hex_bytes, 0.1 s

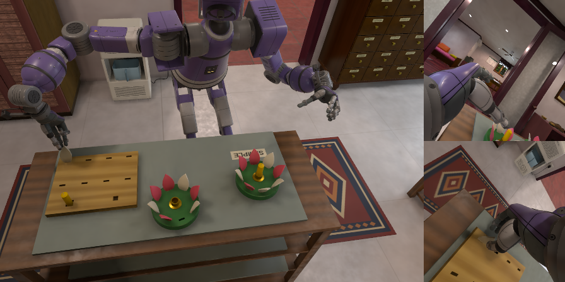R -525 814 706, 33 81 -48, -12 54 83, 27, tips 15 26 124, 24 68 125, 7 68 125, -10 40 66. L 383 666 772, -74 12 -66, -58 38 72, 96, tips 15 12 123, 21 -106 124, 4 -106 125, -13 -107 122. Base. Camera 1612, 2 74 67, 100 -3 0

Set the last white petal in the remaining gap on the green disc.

7F7802866800800800CC280181D8008007EA8008007EA800800800800800800800800800800000800800800800800800800800800800800800800800800
